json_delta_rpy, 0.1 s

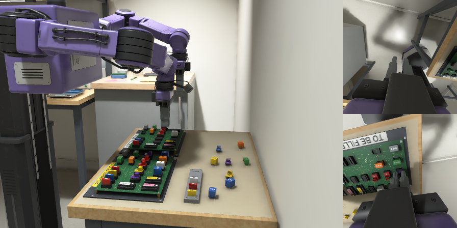R 379 95 45, 0 0 -100, 1 100 0, 9. L 402 365 128, 1 0 -100, 0 -100 0, 19. Base. Camera 560 -996 357, -14 96 -24, 99 14 -1

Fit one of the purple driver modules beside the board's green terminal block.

{"right": {"position": {"x": 0.4, "y": 1.9, "z": 0.1}, "grip": 0.00}}
